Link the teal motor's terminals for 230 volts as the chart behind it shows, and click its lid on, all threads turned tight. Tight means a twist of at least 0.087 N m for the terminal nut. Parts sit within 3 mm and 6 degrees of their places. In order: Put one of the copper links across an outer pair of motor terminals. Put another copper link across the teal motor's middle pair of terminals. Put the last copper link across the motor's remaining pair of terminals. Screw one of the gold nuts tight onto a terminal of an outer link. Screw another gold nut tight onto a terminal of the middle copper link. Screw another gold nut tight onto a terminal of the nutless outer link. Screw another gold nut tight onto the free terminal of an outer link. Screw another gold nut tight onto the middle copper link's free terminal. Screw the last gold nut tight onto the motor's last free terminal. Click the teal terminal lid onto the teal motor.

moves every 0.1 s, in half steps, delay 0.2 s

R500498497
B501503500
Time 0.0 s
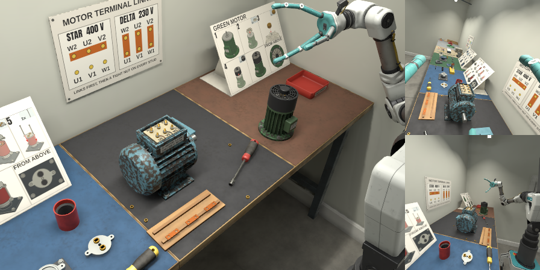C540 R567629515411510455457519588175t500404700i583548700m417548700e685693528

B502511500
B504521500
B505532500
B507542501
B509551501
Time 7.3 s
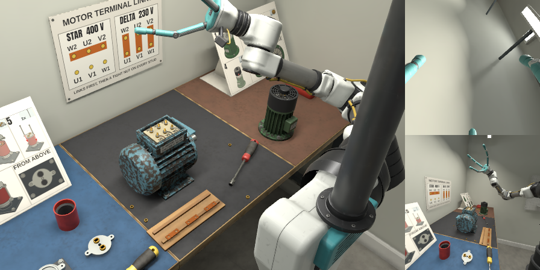C540 R479576464411459480541409503175t500404700i583548700m417548700e618655482

R525502347656496548500e462454519
R514544367656496542500e460454517
R500580395651496535500e463448514
R488612418646492526500
R484644431644486516500
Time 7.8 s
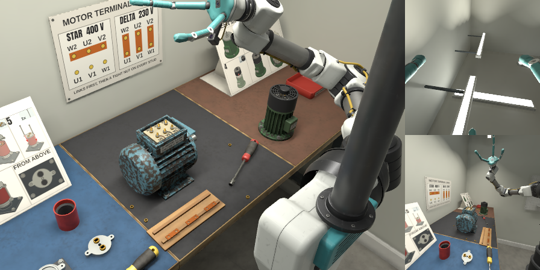C540 R486574431425478438566476429175t500404700i583548700m417548700e609644486

R487668442641482508500
R491678463636478502500e476430504
R496672493630476497500
R503656525623476492500
R507634552613478488500e483434497
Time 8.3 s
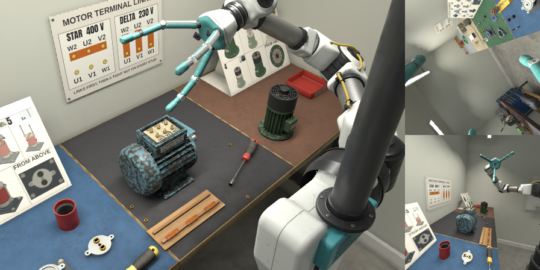C540 R483612418433540438572554456175t500404700i583548700m417548700e601630488

R510612572605482485500e487438496
R513588583596484483500e490438493
R516566589588486483500e493448493
R516546589578488481500e496452493
R517530585568492483500e496454490
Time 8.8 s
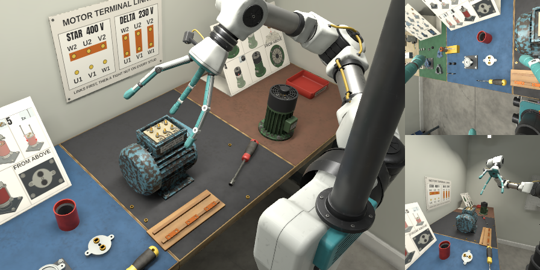C540 R486644437446583484580556522175t500404700i583548700m417548700e597617487

R517516576559494483500
R517508565549496484500
R514502554541496487500
R510498541530498490500
R507496527521500493500
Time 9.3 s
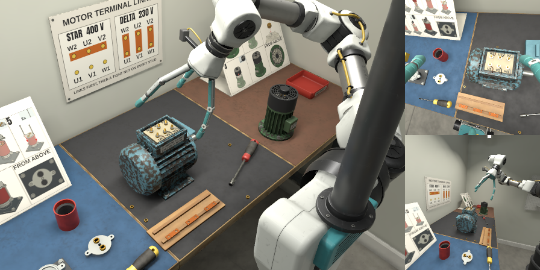C540 R490649455455588516583533545175t500404700i583548700m417548700e596609485

R504496513
hold
hold
hold
R500498497
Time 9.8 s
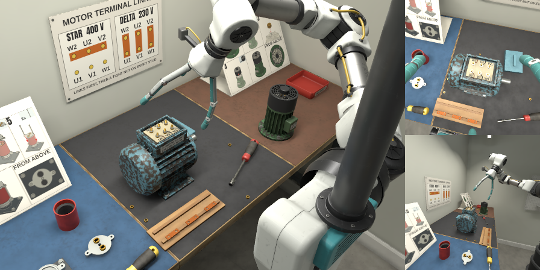C540 R492648461459587527584525549175t500404700i583548700m417548700e595607485

hold
hold
hold
R499496493
hold
hold
R500496494
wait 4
